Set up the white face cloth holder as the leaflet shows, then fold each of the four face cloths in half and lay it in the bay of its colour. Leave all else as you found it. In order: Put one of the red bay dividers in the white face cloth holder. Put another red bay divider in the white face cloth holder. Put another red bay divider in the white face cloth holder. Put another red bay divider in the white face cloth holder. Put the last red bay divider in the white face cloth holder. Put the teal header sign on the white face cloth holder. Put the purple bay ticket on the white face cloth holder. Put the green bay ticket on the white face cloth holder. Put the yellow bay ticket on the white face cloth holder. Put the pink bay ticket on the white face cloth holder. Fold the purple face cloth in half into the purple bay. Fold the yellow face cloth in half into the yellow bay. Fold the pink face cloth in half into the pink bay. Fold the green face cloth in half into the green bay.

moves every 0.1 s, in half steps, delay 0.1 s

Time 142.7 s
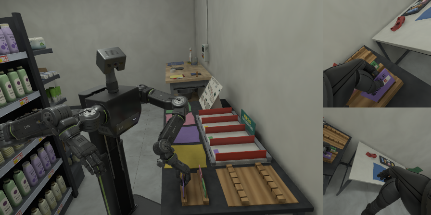C522 R432601387500600500585500448081t513490603i518589604m503590605r489590602l476588586e345582422 L509673439497599486403501524000t515466604i519454605m503457604r489460602l477457592e516606517

L510432519e509418509
L511442522e508430511
L509456521e504444509
L506472515e502466505
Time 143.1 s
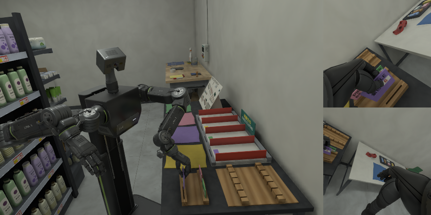C522 R432601387500600500585500448081t513490603i518589604m503590605r489590602l476588586e345582422 L510663442497599486403501524000t515465604i519454605m504456605r489460602l477457592e517593518

Le499480502
Lt499472485r501505498
L500496504
hold
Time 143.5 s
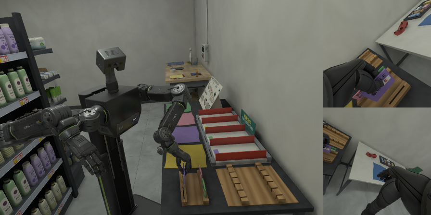C522 R432601387500600500585500448081t513490603i518589604m503590605r489590602l476588586e345582422 L511660443497599486403500524000t515465604i519454605m504457605r489460602l477457592e518589519

hold
L506498519e504484509
L513498539e511470522
L525496566e523462545
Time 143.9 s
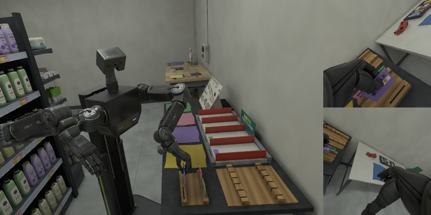C522 R432601387500600500585500448081t513490603i518589604m503590605r489590602l476588586e345582422 L511660444497599486403500524000t515466604i519454605m504457605r489460602l477457592e518588520

L536496588e536470568
L543496601e542476585
L547498606t498472484i497518491e541480591
L549498607e536482595
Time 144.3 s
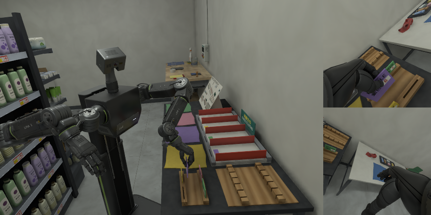C522 R432601387500600500585500448081t513490603i518589604m503590605r489590602l476588586e345582422 L517660457497599486403501524000t515466604i519454605m504457605r489460602l477457592e523583529

L550498605e531482597
L552498604
L551498601
L554502601501500498500
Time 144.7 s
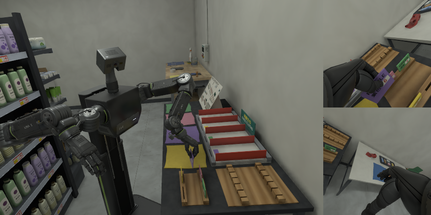C522 R432601387500600500585500448081t513490603i518589604m503590605r489590602l476588586e345582422 L525660473497599486403501524000t514465604i517453605m504457605r490461602l477457592e528580545

L557504600502500496500
L560510599501500494500t498473485m500505497
L563514597502500492500
L564520595502500492500e499534609
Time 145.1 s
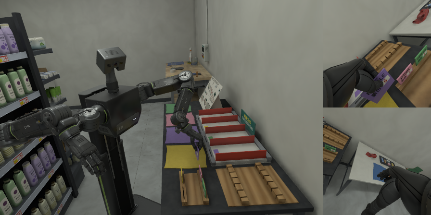C522 R432601387500600500585500448081t513490603i518589604m503590605r489590602l476588586e345582422 L534661489499599486403502524000t514465604i517453605m504457605r490461602l477457592e531580562

L565526593502500492500e494554611
L564532590e488564612
L566536587501500494500e482566604
L568542583e478558590
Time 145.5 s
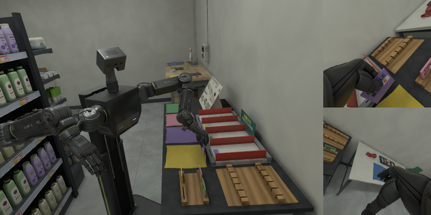C522 R432601387500600500585500448081t513490603i518589604m503590605r489590602l476588586e345582422 L545665503502599487403506525000t514465604i517453605m503456604r490461602l477457592e530587580

L567548578e478548573
L558548564t497473486r501504497
L545542550
L527528531
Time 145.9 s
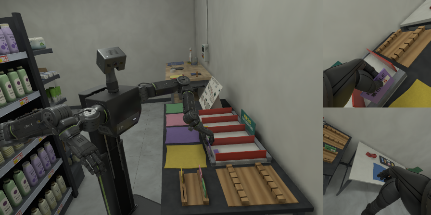C522 R432601387500600500585500448081t513490603i518589604m503590605r489590602l476588586e345582422 L555672515504599487403507525000t514465604i517453605m503457604r490461602l477457592e527595593

Lt497473485m500505498r501505497
L503504506
hold
hold
hold
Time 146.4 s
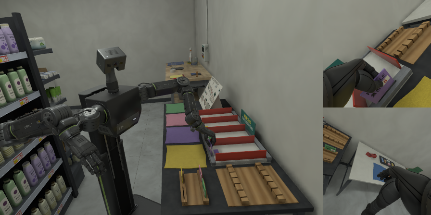C522 R432601387500600500585500448081t513490603i518589604m503590605r489590602l476588586e345582422 L558675517504599487403507525000t514465604i517453605m503457605r489461601l477457592e526597595

hold
hold
hold
L498498499
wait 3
L499500502498500499500t496473485i499520490
L499500502496504498500
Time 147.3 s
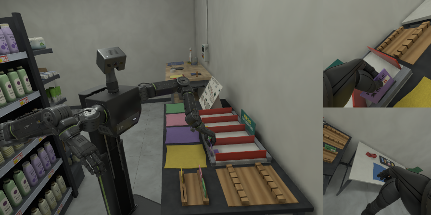C522 R432601387500600500585500448081t513490603i518589604m503590605r489590602l476588586e345582422 L558675517504599487403507525000t513465604i517453605m503457605r489461601l477457592e526597595

L497502501495506497500
L497502501493510496500
L497502501492508498500
L497502501494508499500
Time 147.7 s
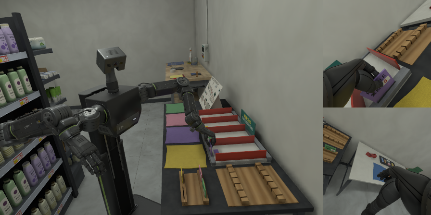C522 R432601387500600500585500448081t513490603i518589604m503590605r489590602l476588586e345582422 L558675517505599485404509528000t513465604i518454605m503456605r489460602l477457592e525598596

hold
hold
L499500502498500499500
hold
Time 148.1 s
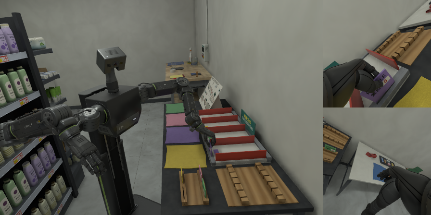C522 R432601387500600500585500448081t513490603i518589604m503590605r489590602l476588586e345582422 L558676517505598482405510530000t513465604i518454605m503456605r489460602l477457592e525598597

hold
hold
L499498502500498500500
L499498502502494501500
L499498502502492501500
